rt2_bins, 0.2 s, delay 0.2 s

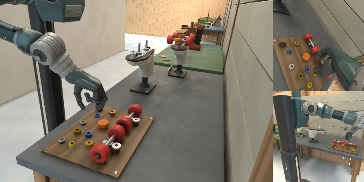R 465 -406 875, 1 1 -100, 84 54 1, 32, tips 15 23 124, 24 70 126, 6 70 125, -9 40 66, -21 39 60. Base. Camera 815 -921 1199, -32 86 -40, 93 36 5

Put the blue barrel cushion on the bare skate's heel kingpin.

0 128 128 122 128 130 129 171 128 128 128 128 128 128 128 128 128 128 128 128 128 128 128 128 128 128
